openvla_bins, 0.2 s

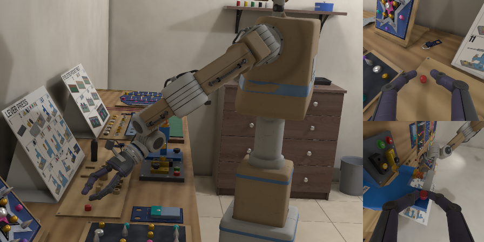R -33 -52 1663, -56 37 -74, 7 -87 -49, 11, tips 0 -15 145, 0 13 146. L -252 200 1265, -69 64 -34, -60 -23 77, 27, tips 0 22 146, 0 -21 147. Base. Camera 562, 5 -97 -24

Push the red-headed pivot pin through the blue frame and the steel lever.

128 128 128 128 128 128 1 128 117 134 128 145 139 128 128 128 128 128 128 56 128 128 128 128 128 128 128 128 128
